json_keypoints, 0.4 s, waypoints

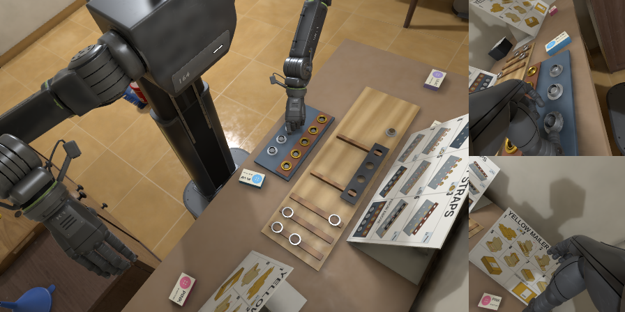R 329 -410 1195, 0 0 -100, 100 0 0, 81, tips 13 -10 103, 18 89 104, 3 90 105, -11 90 102, -24 88 86. L 245 175 805, -5 -3 -100, -57 82 0, 27, tips 14 -12 90, 13 -66 92, 6 -36 62, -8 -34 55, -18 -33 50. Base. Camera 653 -321 1690, -46 28 -84, 72 67 -17
{"right": {"points": [329.7, -410.6, 1315.4, 279.1, -410.4, 1195.5, 379.7, -410.4, 1195.3], "thumb": [12.5, -10.3, 103.3], "index": [17.8, 89.0, 104.3], "middle": [3.3, 89.6, 105.3], "ring": [-10.5, 89.9, 102.2], "little": [-23.7, 87.8, 85.8]}, "left": {"points": [250.3, 178.2, 925.1, 231.6, 193.8, 805.3, 258.2, 155.6, 805.2], "thumb": [13.5, -12.1, 90.3], "index": [13.0, -66.2, 91.9], "middle": [5.6, -36.4, 61.8], "ring": [-8.0, -33.7, 55.3], "little": [-17.6, -32.6, 49.6]}, "base": [0.0, 0.0, 0.000]}

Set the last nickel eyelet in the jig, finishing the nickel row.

{"right": {"points": [329.5, -410.5, 1315.4, 279.1, -410.4, 1195.4, 379.7, -410.4, 1195.3]}, "left": {"points": [312.8, 218.3, 976.9, 294.5, 235.4, 857.2, 321.5, 196.8, 856.8], "thumb": [13.5, -12.2, 90.2], "index": [13.0, -65.6, 91.9], "middle": [5.6, -36.4, 62.8], "ring": [-8.0, -33.6, 54.6], "little": [-17.4, -32.7, 49.8]}}
